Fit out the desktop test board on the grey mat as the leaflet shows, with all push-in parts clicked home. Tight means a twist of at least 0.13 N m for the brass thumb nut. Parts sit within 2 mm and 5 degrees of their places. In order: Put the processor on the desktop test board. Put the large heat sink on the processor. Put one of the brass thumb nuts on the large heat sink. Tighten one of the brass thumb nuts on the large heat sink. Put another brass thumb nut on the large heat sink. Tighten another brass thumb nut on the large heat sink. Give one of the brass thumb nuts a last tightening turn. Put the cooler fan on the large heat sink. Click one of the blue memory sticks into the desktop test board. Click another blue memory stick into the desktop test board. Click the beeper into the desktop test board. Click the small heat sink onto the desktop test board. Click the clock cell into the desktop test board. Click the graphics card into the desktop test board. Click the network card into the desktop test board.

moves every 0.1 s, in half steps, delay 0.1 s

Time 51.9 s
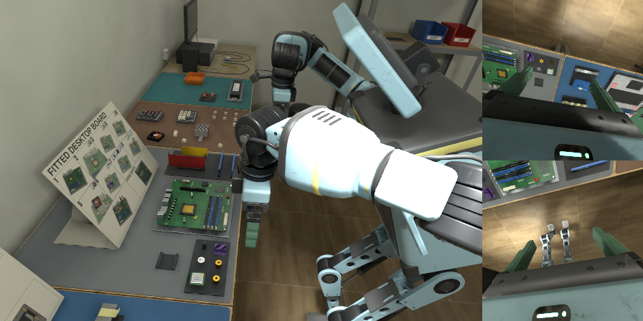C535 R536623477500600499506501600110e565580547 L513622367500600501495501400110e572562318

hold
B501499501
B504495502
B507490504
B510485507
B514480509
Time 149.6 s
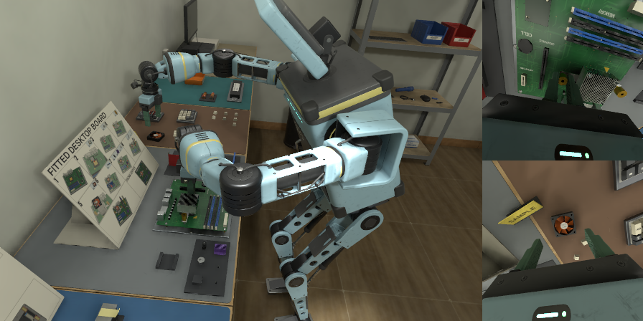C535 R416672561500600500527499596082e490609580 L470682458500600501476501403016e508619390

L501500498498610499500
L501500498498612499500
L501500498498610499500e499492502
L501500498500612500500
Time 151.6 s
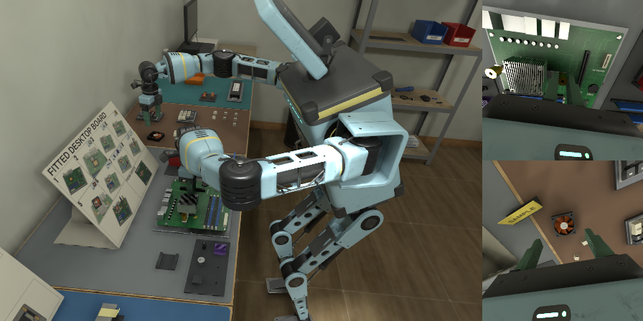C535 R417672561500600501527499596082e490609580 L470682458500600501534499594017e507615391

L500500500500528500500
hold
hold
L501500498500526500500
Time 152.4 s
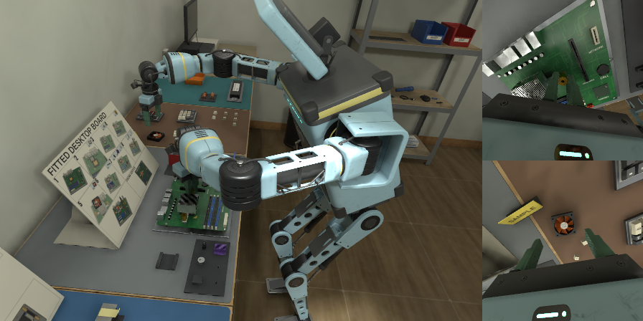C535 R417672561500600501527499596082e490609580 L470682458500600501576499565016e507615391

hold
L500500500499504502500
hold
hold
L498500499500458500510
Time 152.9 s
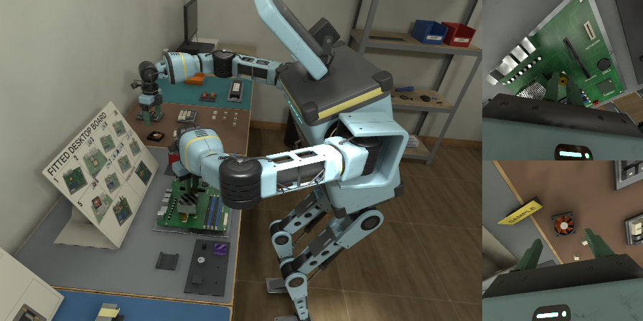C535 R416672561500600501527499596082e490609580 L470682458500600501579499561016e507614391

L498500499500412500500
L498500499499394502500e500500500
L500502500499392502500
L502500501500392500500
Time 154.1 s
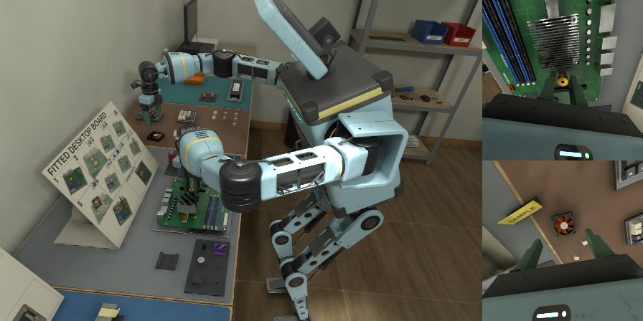C535 R417672561500600501527499596082e490609580 L470682458500600501403499523026e508617390

L500502500500542500500
L500502500500576500500
L500500500500582500500
L500500500500584500500e499492502
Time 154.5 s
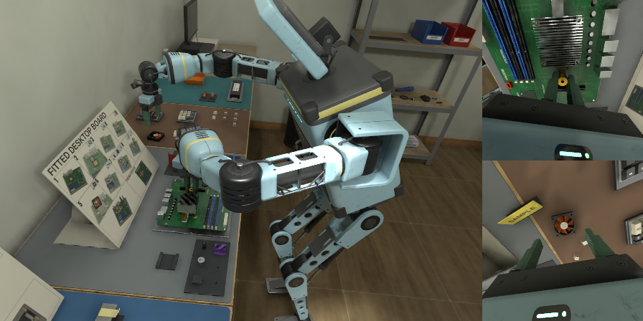C535 R417672561500600501527499596082e490609580 L470682458500600501417499555017e508617390

L500500500500578500500
L500500500500548500500
hold
hold
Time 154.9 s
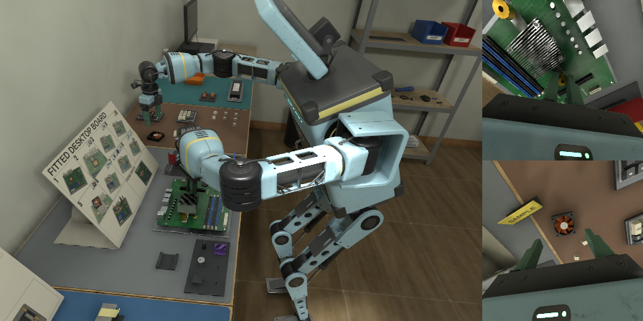C535 R417672561500600501527499596082e490609580 L470682458499600501441499581016e508616390

hold
L500500500498504499510
hold
hold
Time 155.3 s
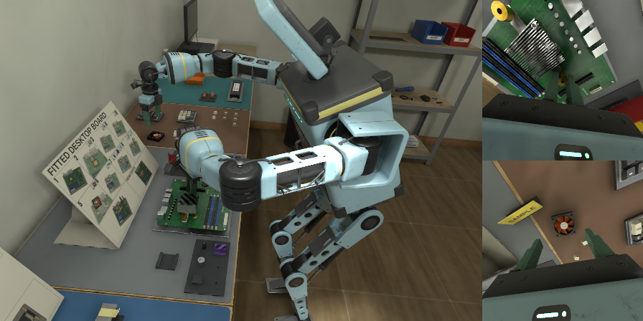C535 R417672561500600501527499596082e490609580 L470682458500600500442500581026e507616391

hold
hold
hold
L500474500
L501444498
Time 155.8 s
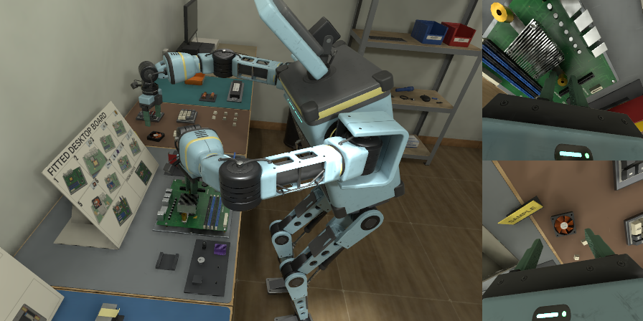C535 R417672561500600501527499596082e490609580 L470682458500600500443500582026e507615391

L499422484502492501500
L498418466500482500500e514454468
L496438446500472500500e519460462
L496468434501466498500
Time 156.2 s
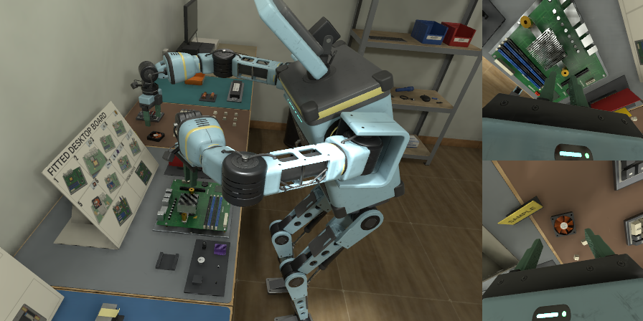C535 R417672561500600500527499596082e490609580 L470665453499600501435499576026e510606385

L495496428501462498500
L495514428500462500500
L494532430500462500500
L494546432500464500500
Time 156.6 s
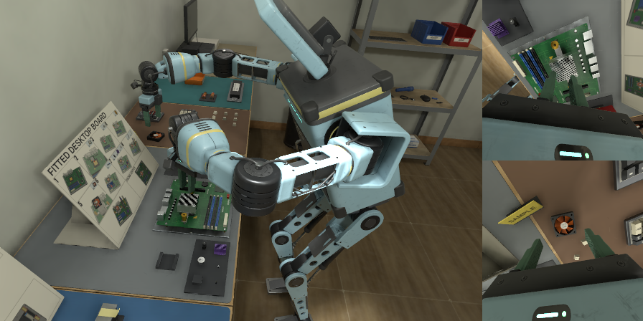C535 R417672561500600500527499596082e490609580 L469665437499600501417499555026e517608374

L497552452500474500500
L498550473500486500500
L499532489
Le500498500
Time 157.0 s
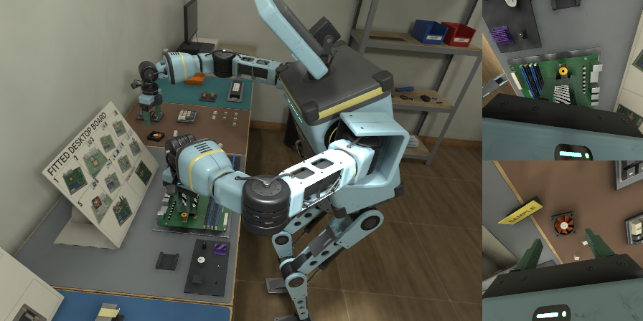C535 R417672561500600501527499596082e490609580 L468676428500600501408499540026e520613370

L500500500500500500500
hold
L500502500
L499510502498500499500
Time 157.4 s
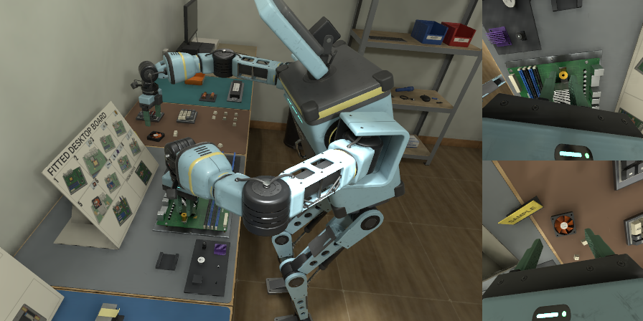C535 R417672561500600501527499596082e490609580 L468676428500600501408499540026e520612370

L498520503
L498524503
L499524502
L500514500
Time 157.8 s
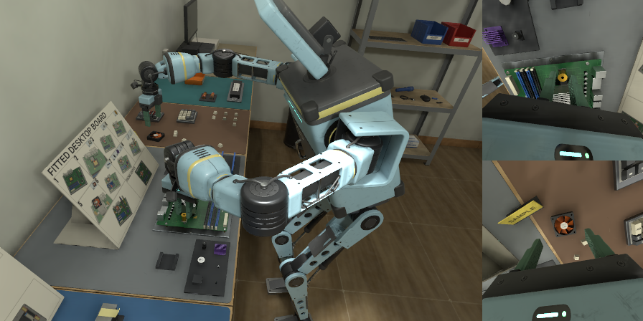C535 R417672561500600501527499596082e490609580 L468681428500600501408500540026e519615371

hold
L500500500
L500500500500500500474
hold
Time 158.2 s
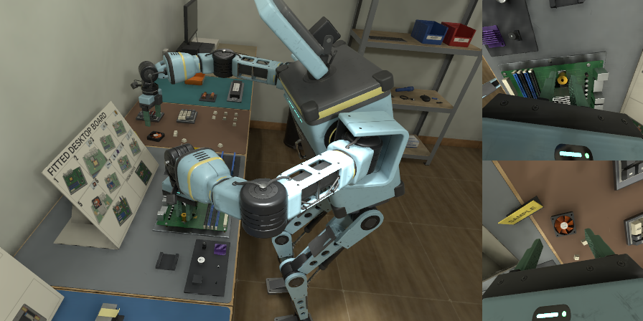C535 R417672561500600501527499596082e490609580 L468682428500600501408500540021e519615371

hold
hold
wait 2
L497500500500522500500
L497500500500546500500
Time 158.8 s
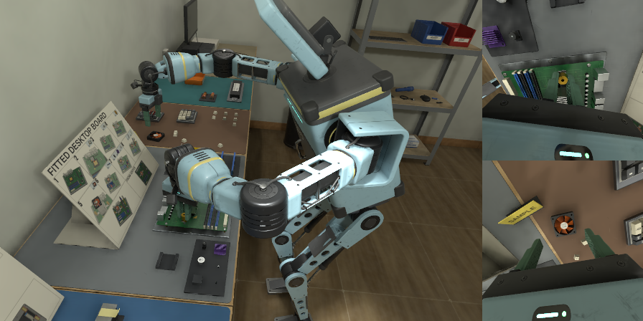C535 R417672561500600501527499596082e490609580 L468682428500600501409500542016e519615371

L497500500500556500500
L499500502500552500500e500494500
L499500502500536500500
hold
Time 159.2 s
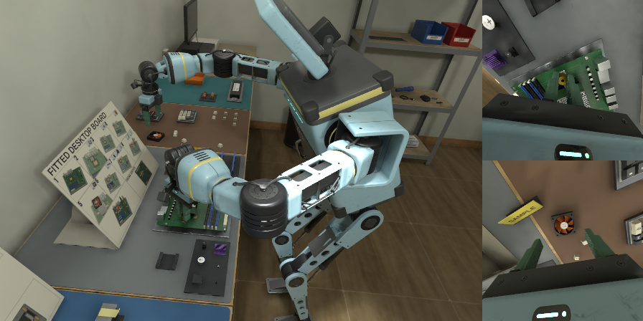C535 R417672561500600501527499596082e490609580 L468682428500600500430500571016e519614371

hold
hold
L499500502500536500500
L499500502500570500500
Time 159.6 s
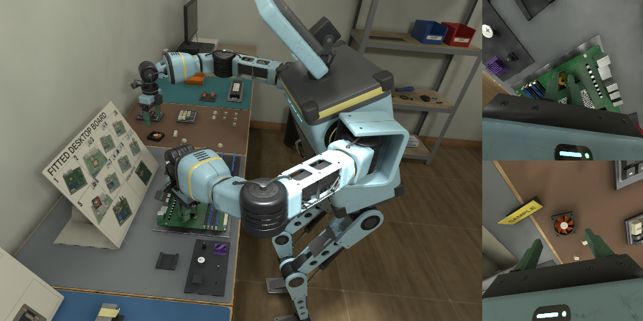C535 R417672561500600501527499596082e490609580 L468682428500600500439500579016e519614371

L499500502500582500500
L499500502500578500500e498494503
L499500502500552500500
hold
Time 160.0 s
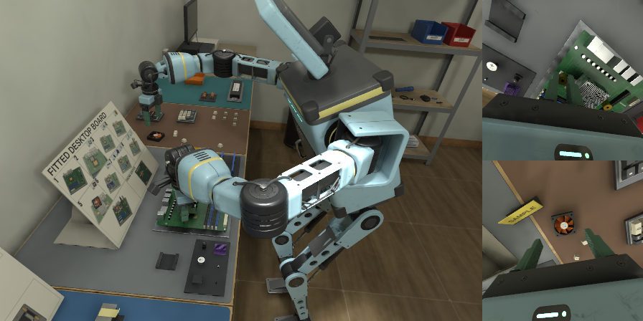C535 R417671561500600501527499596082e490609580 L468682428500600501480499598016e519614371

hold
hold
L499500502498504499500
L499500502498504499510
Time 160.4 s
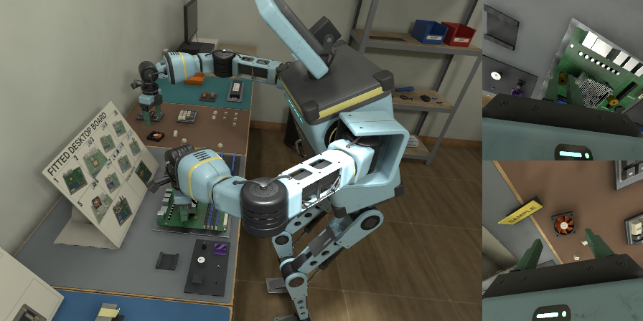C535 R417672561500600501527499596082e490609580 L468682428500600501484499599016e519614371

hold
hold
hold
hold
hold
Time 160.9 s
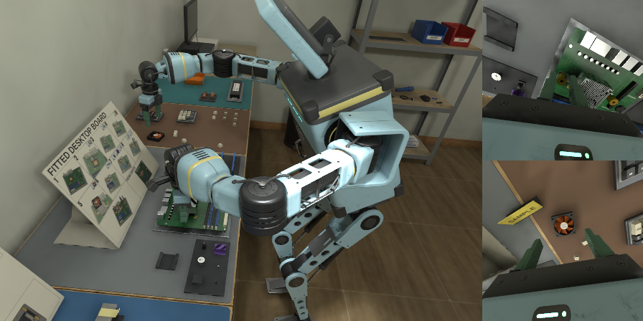C535 R417672561500600501527499596082e490609580 L468682428500600500486500599026e519614372

hold
R503526502500502500500 L500472500
R506552502 L501444498
R506560502 L506422482500502500500
R504554501 L514412463500506500500
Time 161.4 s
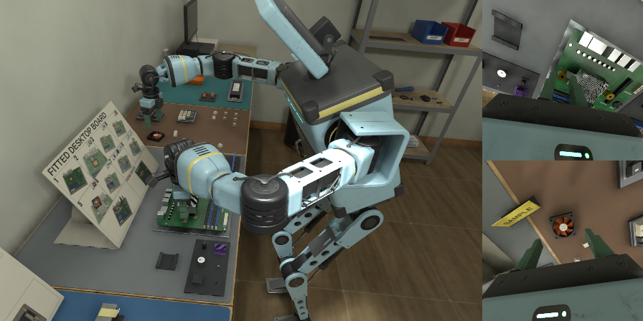C535 R417679561501600501528499596082e490613581 L468674427500600500486500599026e520609370

R503532500 L523424434501508498500e544462453
L529446414501510498503e555474444
R498498499 L531468400500512500500e566488440
L532482396500512500500e572496442
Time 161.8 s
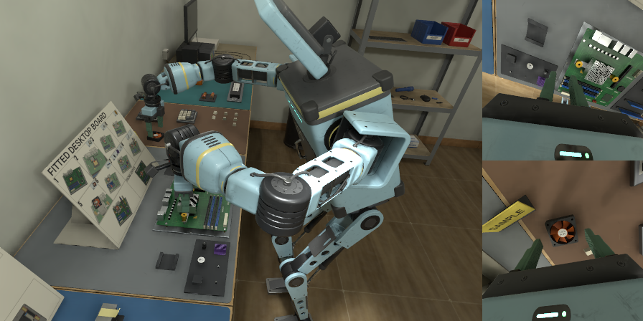C535 R418685562501600501528499596082e490616581 L473659412500600500493500600029e532604358

R498498499499500502500 L532498396500512500500
L531516398500512497500
L529536404500512497500
L527552415500510500500
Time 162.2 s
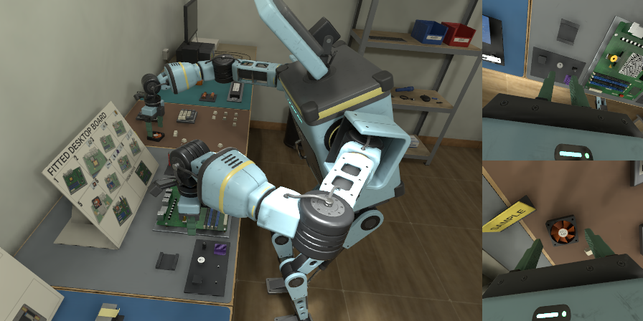C535 R418685562500600500528500596082e490615581 L481661387500600501503499600029e548607348

L519558446500506500500
L507554475500504500500
L500532493
hold
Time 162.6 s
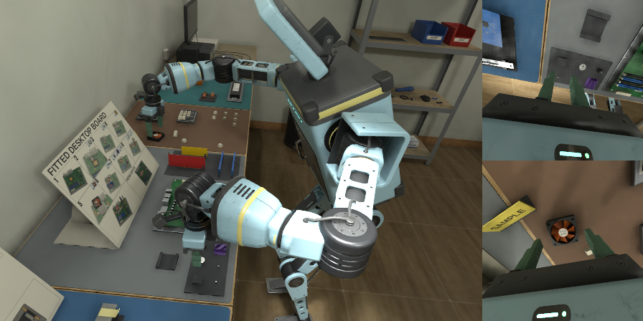C535 R418685561500600500528500596082e490615581 L484672379500600501507499600029e553611346

L500500500
hold
R500502500
R499514502
R500528503
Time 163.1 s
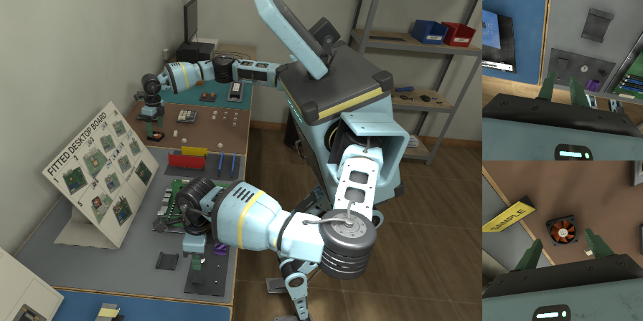C535 R418685562500600500528500596082e490616581 L484672379500600500507500600029e553611346

R500532503
R499530502
R498520499
R500510500
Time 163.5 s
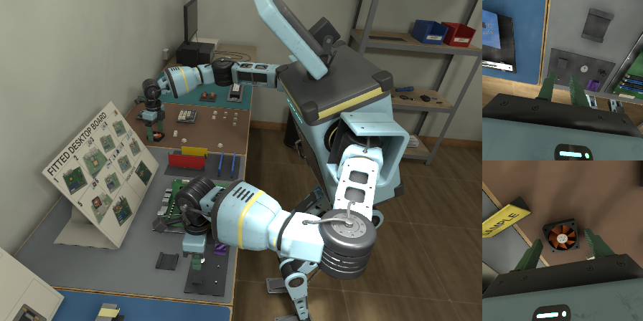C535 R418691562500600500528500596082e490619579 L484672379500600500507500600029e553611346

hold
R500502500
R500502500500500500460
R500500500500500500460
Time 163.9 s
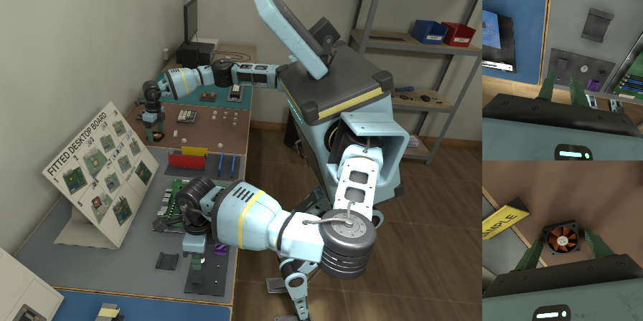C535 R418692562500600500528500596080e490619579 L484672379500600500507500600029e553611346

R500500500500500500460
R500500500500500500460
R500500500500500500490
R500500500500500500490
R500500500500500500490
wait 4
R500474500
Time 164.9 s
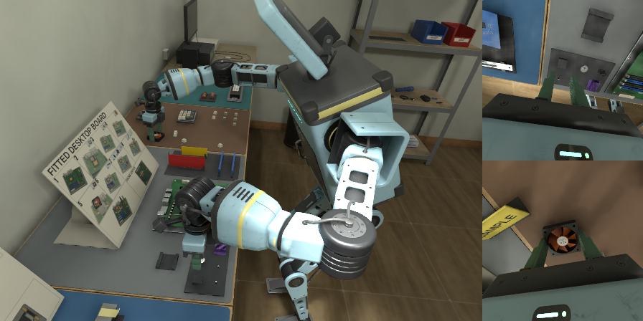C535 R418692562500600500528500596057e490619579 L484672379500600500507500600029e553611346

R500446500
R500424500500502500500
R505414494501506498500 L500500500
R514420468501522498500
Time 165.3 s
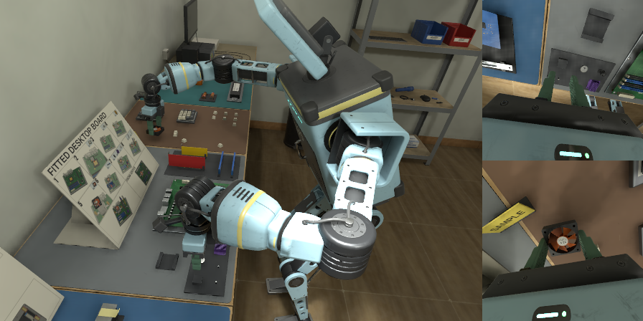C535 R418680562500600500529500596057e491612582 L484672379500600500507500600029e553611346

R524436443500540500500
R532454426500550500500
R534466420500556500500e498472493
R535476416498560499500 Le500492500
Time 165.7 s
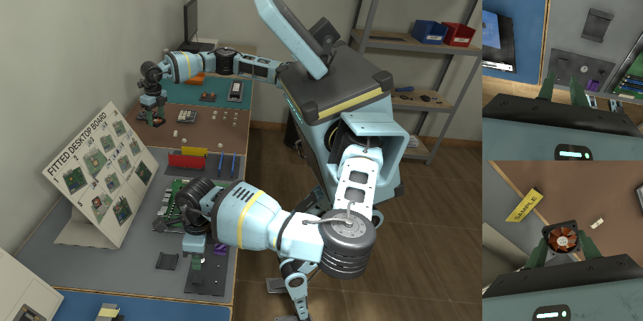C535 R423667549500600501557500582057e491605583 L484672379500600500507500600029e553611346

R535478416498560499500
R535482416500560500500
R535486418500560500500
R535488418500558500500
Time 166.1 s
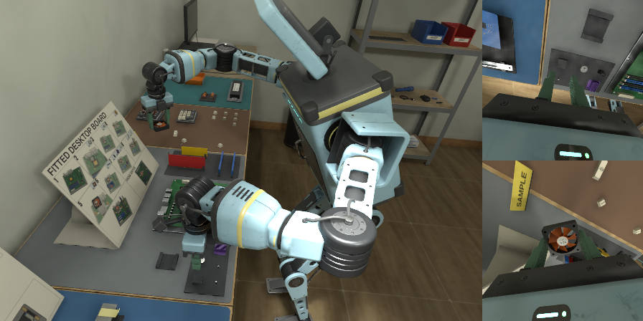C535 R431663530500600500587500549057e489602578 L484672379500600500507500600029e553610346

R533490417500558500500
R533492417500560500500
R535492416500560500500
R535494416499560502500e490484454
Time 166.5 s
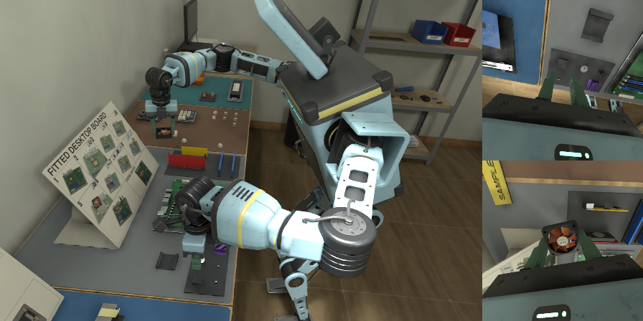C535 R440660510500600500600500502057e487600569 L484672379500600500507500600029e553610346

R536496417499560502500
R535498418500560500500
R535500418500558500500
R533500417500558500500
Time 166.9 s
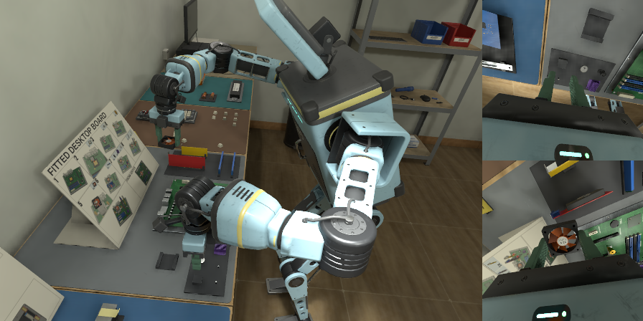C535 R447660494500600500593500463057e485598558 L484672379500600500507500600029e553609346

R535502416500560500500
R535504416499560502500
R535506418499560502500
R535508418500560500500
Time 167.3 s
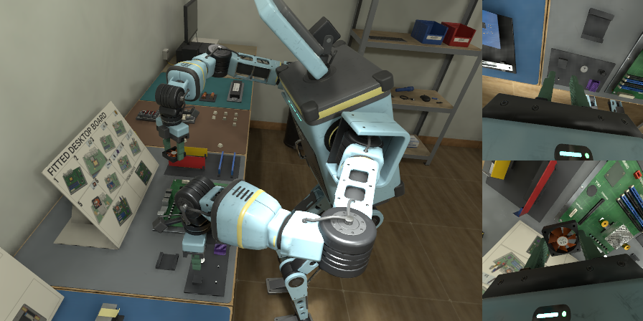C535 R454660476500600500568500427057e485597543 L484672379500600500507500600029e553609346

R535512418500558500500
R535514416499558502500e512498429
R533518417499558502500
R534526420500558500500
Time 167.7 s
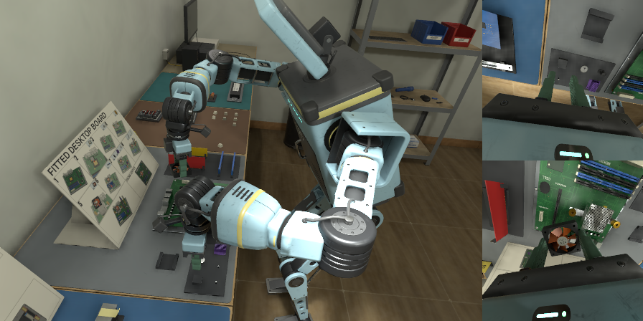C535 R462663458500600500530500404057e487597527 L484672379500600500507500600029e553610346

R534536423500554500500
R523542444499540502500
R513542470499524502500
R503526490
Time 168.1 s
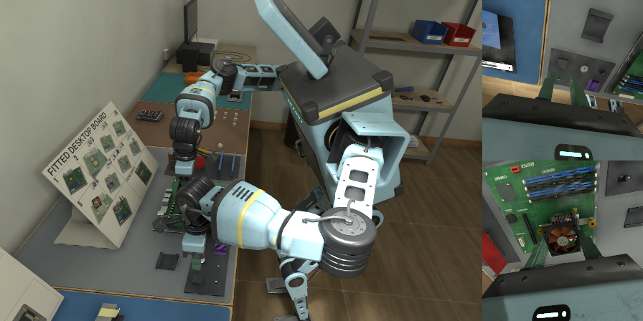C535 R468671443500600500495500400057e491603515 L484672379500600500507500600029e553610346

hold
R500500500
hold
R500500500
R500506500
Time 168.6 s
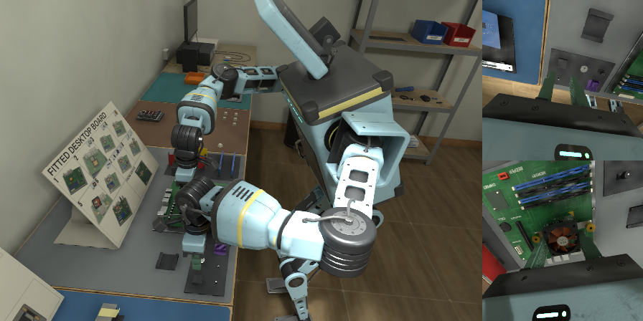C535 R469673443500600500493500400057e491604514 L484672379500600500507500600029e553610346

R499514502500502497500
R499518502
R500516500500500500500
hold
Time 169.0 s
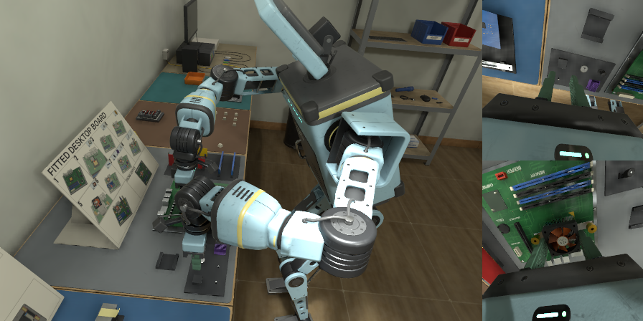C535 R468676443501600500492500400057e491605514 L484672379500600500507500600029e553609346

hold
hold
hold
R500516500
R500522500
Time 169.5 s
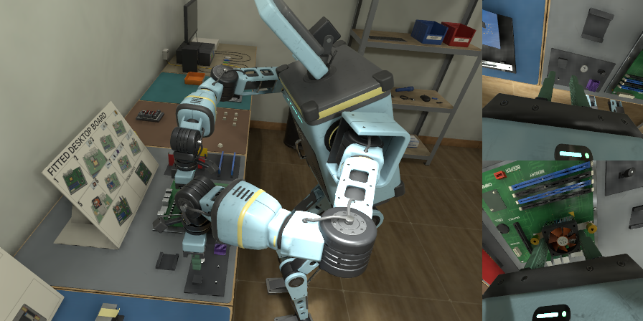C535 R468676443500600500492500400057e491605514 L484672379500600500507500600029e553610346

R500528500
R500530500
R500532500
hold
hold
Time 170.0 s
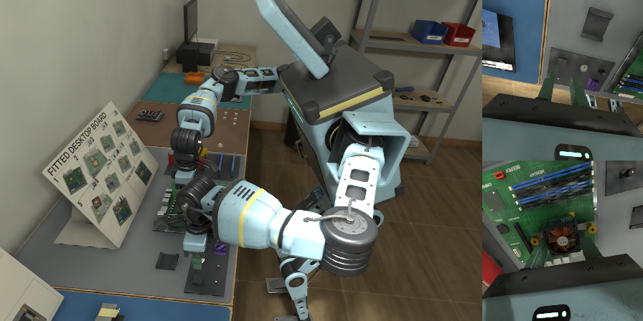C535 R468676443500600500492500400057e491606514 L484672379500600500507500600029e553610346

R500522500
R500512500
R500502500
R500496500
R500494500
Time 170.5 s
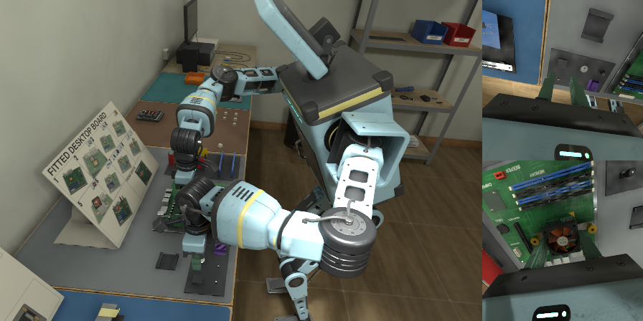C535 R468676443500600500492500400057e491605514 L484672379500600500507500600029e553610346

hold
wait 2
R500494500500500500510
hold
hold
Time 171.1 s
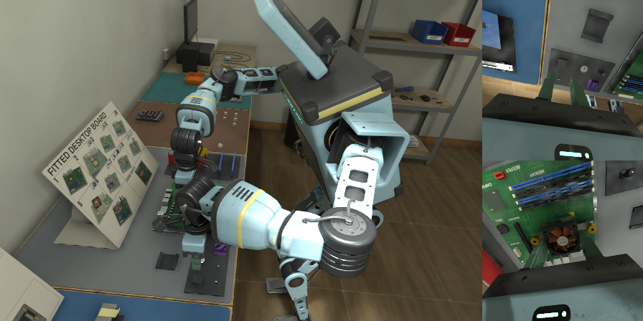C535 R468675443500600500492500400067e491605514 L484672379500600500507500600029e553609346

hold
hold
hold
hold
R503476502500498500500
